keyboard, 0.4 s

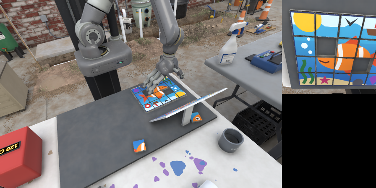R 94 529 628, -7 100 2, -89 -5 -45, 152, tips 0 -118 157, 30 119 160, 0 114 163, -30 119 160. Base. Camera 590, -6 69 73, 100 8 0

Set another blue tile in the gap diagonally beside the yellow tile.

> r13 s22 i2 e1 l1 middle 0 2 -1
